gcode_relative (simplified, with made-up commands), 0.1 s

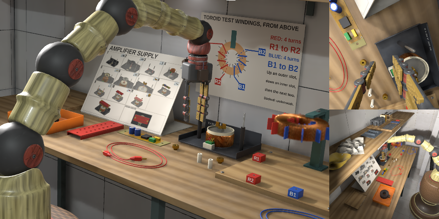R 773 35 107, 0 -1 -100, 92 -39 0, 42. Base. Camera -681 -995 585, 76 60 -25, 63 -77 6

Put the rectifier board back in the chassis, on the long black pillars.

G91 G1 X-16.2 Y18.4 Z-6.7 A0.4 B-0.2 C3.0 S42.2
